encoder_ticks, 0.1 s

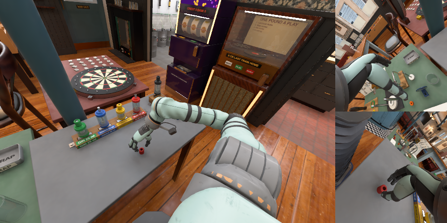R joints 5 67 -1 131 110 -81 -6, 340 -261 48, 0 0 -100, 38 93 0, 30, tips 13 18 104, 18 61 105, 3 61 105. L joints 97 75 -61 113 108 -101 93, 516 205 284, 0 0 -100, -100 0 0, 81, tips 13 10 103, 18 -89 104, 3 -90 105. Torso joints 235. Base. Head -52 37. Camera 116 -69 517, 40 -63 -66, -78 -61 11
2100,2810,2033,3544,3298,1121,1982,30,13,18,104,18,61,105,3,61,105,3146,2898,1355,3332,3280,904,3102,81,13,10,103,18,-89,104,3,-90,105,235,0,0,2048,1452,2470

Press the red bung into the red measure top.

2094,2790,2016,3533,3271,1128,1965,30,13,18,104,18,60,105,3,61,105,3146,2898,1355,3332,3280,904,3102,81,13,10,103,18,-89,104,3,-90,105,235,0,0,2048,1452,2470
